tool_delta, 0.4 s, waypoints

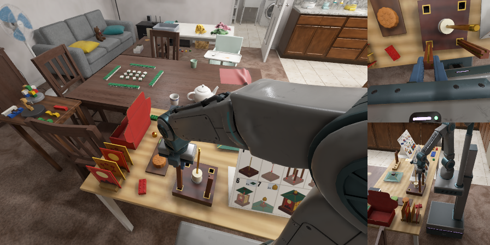R -17 506 313, 3 100 9, 96 0 -29, 17. Base. Camera 725, 0 69 72, 100 0 0

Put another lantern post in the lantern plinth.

R498500520500500500483 B500500500
